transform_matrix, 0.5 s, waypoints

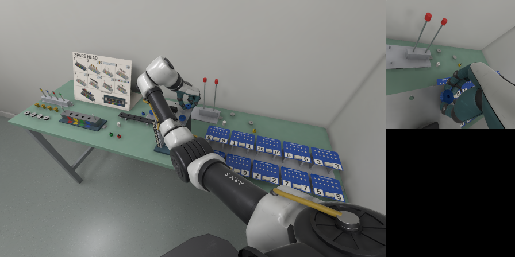R 607 -304 244, 0 0 -100, 5 -100 0, 22, tips 16 28 124, 24 65 126, 6 64 125, -10 43 56, -22 42 51. Base. Head -28 45. Camera 69 -41 713, 62 -33 -71, -47 -88 0
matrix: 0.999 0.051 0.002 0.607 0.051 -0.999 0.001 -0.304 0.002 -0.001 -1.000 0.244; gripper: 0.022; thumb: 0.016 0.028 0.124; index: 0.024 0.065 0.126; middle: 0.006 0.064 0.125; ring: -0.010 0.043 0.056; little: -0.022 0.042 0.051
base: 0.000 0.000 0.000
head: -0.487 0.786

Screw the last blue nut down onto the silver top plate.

matrix: 0.646 0.764 0.000 0.607 0.764 -0.646 0.003 -0.304 0.003 -0.002 -1.000 0.245; gripper: 0.035; thumb: 0.015 0.022 0.124; index: 0.024 0.072 0.125; middle: 0.006 0.070 0.125; ring: -0.010 0.041 0.061; little: -0.021 0.040 0.055
